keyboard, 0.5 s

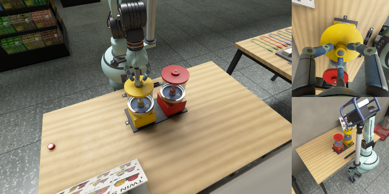R -45 416 455, 0 100 -7, -3 7 100, 41, tips 0 -29 146, 25 14 146, -24 14 146. Base. Camera 718, -2 76 65, 100 3 0

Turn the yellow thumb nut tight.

> r2 w1 i3 x28 thumb 0 1 0 index -2 -1 0 middle 1 -1 0
